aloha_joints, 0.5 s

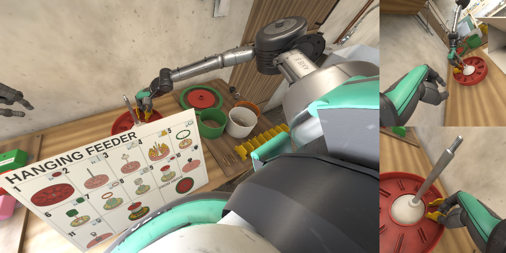R joints 97 42 -118 94 68 -25 33, 561 -101 69, 7 6 -100, 81 58 9, 3, tips 14 38 125, 24 56 125, 6 57 125, -10 42 56, -22 42 51. L joints 79 53 -68 69 131 -75 -71, 558 230 240, 6 -34 -94, -16 93 -34, 5, tips 15 -33 125, 16 -61 126, 6 -44 75, -10 -40 66, -22 -39 60. Torso joints 320. Base. Head -31 50. Camera 88 -40 518, 50 -33 -80, -52 -85 3
[1.378, 0.933, -1.184, 1.198, 2.291, -1.306, -1.246, 0.05, 0.015, -0.033, 0.125, 0.016, -0.061, 0.126, 0.006, -0.044, 0.075, -0.010, -0.040, 0.066, -0.022, -0.039, 0.060, 1.695, 0.729, -2.061, 1.634, 1.190, -0.438, 0.572, 0.03, 0.014, 0.038, 0.125, 0.024, 0.056, 0.125, 0.006, 0.057, 0.125, -0.010, 0.042, 0.056, -0.022, 0.042, 0.051, 0.320, 0.000, 0.000, 0.000, -0.549, 0.878]

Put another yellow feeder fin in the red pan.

[1.378, 0.935, -1.184, 1.204, 2.290, -1.303, -1.243, 0.05, 0.015, -0.033, 0.124, 0.015, -0.062, 0.126, 0.006, -0.044, 0.074, -0.010, -0.040, 0.066, -0.021, -0.039, 0.060, 1.795, 0.847, -2.046, 1.747, 1.338, -0.498, 0.407, 0.16, 0.015, 0.031, 0.125, 0.024, 0.063, 0.125, 0.006, 0.063, 0.125, -0.010, 0.040, 0.062, -0.021, 0.040, 0.057, 0.320, 0.000, 0.000, 0.000, -0.548, 0.878]
